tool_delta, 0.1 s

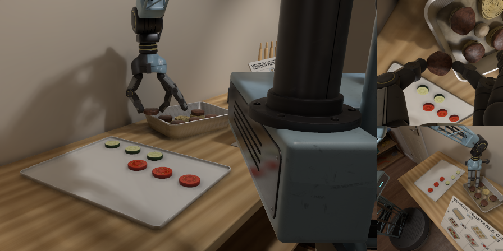R -119 297 1130, 4 100 0, 100 -4 9, 48, tips 0 -37 175, 30 109 169, 0 34 178, -30 108 169. Camera 398, 1 31 95, 100 -2 0

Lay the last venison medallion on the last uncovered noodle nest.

R541539495499500503485t500503499i500500500m500495499r500500500
